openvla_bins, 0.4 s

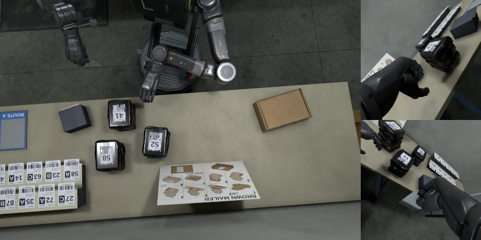R -431 -276 1169, 0 15 99, 0 99 -15, 0, tips 16 41 123, 22 52 125, 4 52 125, -13 48 122, -27 50 109. L -163 -128 1255, -8 50 86, 42 -77 49, 50, tips 15 -14 125, 21 -79 126, 4 -79 125, -12 -79 122, -28 -81 110. Base. Camera 1339, 0 -15 -99

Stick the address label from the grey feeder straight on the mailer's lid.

127 128 128 128 128 128 0 128 128 128 128 128 128 128 128 128 128 128 128 128 128 128 127 128 128 128 128 128 132 128 128 128 128 128 128 128 128 128 128 128 128 128 128 128 126 202 152
